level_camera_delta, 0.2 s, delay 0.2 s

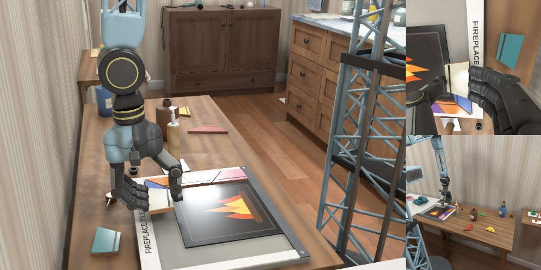R -121 455 702, 9 100 2, -98 9 -14, 44, tips 0 -69 177, 30 -2 169, 0 -1 169, -30 -1 169. Camera 514, 0 41 91, 100 -1 0

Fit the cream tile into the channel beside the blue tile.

R508509483499491500485t500515501i500494496m500494497r500494497
